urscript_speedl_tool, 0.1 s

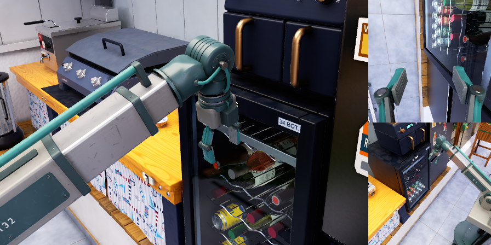R 65 418 795, 12 96 24, 76 -25 61, 66. Base. Camera 981, -2 41 91, 100 5 0

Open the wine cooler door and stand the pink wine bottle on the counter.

speedl(in_tool([-0.013, 0.038, 0.005, -0.23, -0.16, -1.03]), a=5)
rq_move(80)
set_base([0.000, 0.000, 0.00])
